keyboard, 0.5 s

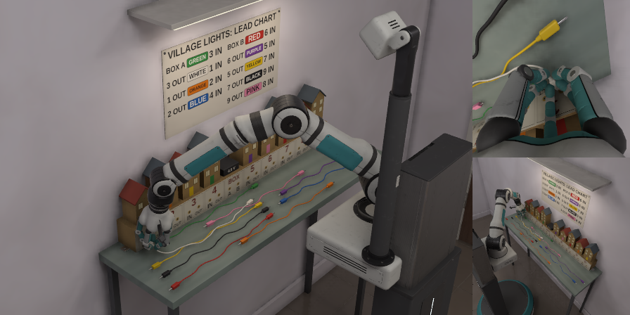R -241 1328 1758, -18 97 15, -73 -23 64, 16, tips 0 -18 147, 15 -5 146, 11 11 146, -11 11 146, -15 -5 146. Base. Camera 2229, 1 50 86, 100 -1 0

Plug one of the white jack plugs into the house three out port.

> d12 f2 s11 z26 thumb 0 -19 -1 index 13 -4 -1 middle 10 18 2 ring -10 20 2 little -15 -5 0
